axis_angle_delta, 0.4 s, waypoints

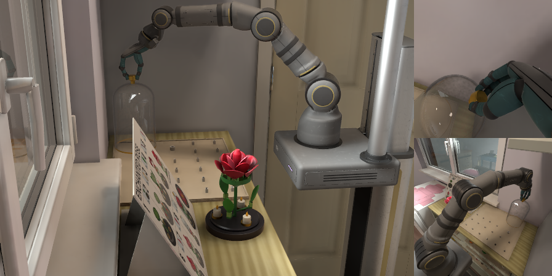R 630 -176 271, 0 0 -100, 94 -34 0, 19, tips 12 23 104, 18 54 105, 3 56 105. Base. Camera 612 1474 711, -13 -92 -37, -99 13 1

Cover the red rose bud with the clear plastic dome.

position: -0.7 11.4 7.6; rotation: -0.81 0.48 0.32 17.4; gripper: 0.4; thumb: 0.2 2.3 -0.8; index: -0.1 -1.5 -0.5; middle: 0.1 -0.8 -0.3
base: 0.0 0.0 0.0
